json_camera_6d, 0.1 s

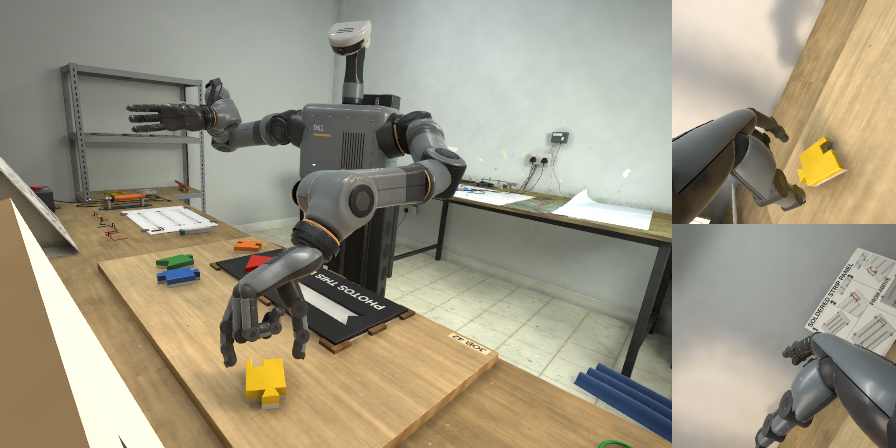R -412 -261 862, 2 28 -96, -100 8 0, 96, tips 17 -13 122, 29 106 124, 6 107 125, -18 107 121. L -87 158 459, 2 100 -8, 91 2 41, 45, tips 17 -4 124, 27 -88 125, 6 -44 75, -13 -40 67. Base. Camera 1209, 6 -96 -26
{"right": {"position": [-0.412, -0.261, 0.862], "rotation": [-0.071, -0.957, -0.280, -0.997, 0.076, -0.004], "gripper": 0.096, "thumb": [0.017, -0.013, 0.122], "index": [0.029, 0.106, 0.124], "middle": [0.006, 0.107, 0.125], "ring": [-0.018, 0.107, 0.121]}, "left": {"position": [-0.087, 0.158, 0.459], "rotation": [-0.407, 0.079, 0.910, 0.913, 0.015, 0.407], "gripper": 0.045, "thumb": [0.017, -0.004, 0.124], "index": [0.027, -0.088, 0.125], "middle": [0.006, -0.044, 0.075], "ring": [-0.013, -0.040, 0.067]}, "base": [0.000, 0.000, 0.000]}

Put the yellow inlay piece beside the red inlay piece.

{"right": {"position": [-0.412, -0.261, 0.862], "rotation": [-0.071, -0.957, -0.280, -0.997, 0.075, -0.004], "gripper": 0.096, "thumb": [0.017, -0.013, 0.122], "index": [0.029, 0.106, 0.124], "middle": [0.006, 0.107, 0.125], "ring": [-0.018, 0.107, 0.121]}, "left": {"position": [-0.088, 0.158, 0.462], "rotation": [-0.409, 0.078, 0.909, 0.912, 0.016, 0.409], "gripper": 0.044, "thumb": [0.017, -0.006, 0.124], "index": [0.027, -0.087, 0.125], "middle": [0.006, -0.044, 0.075], "ring": [-0.013, -0.040, 0.067]}, "base": [0.000, 0.000, 0.000]}
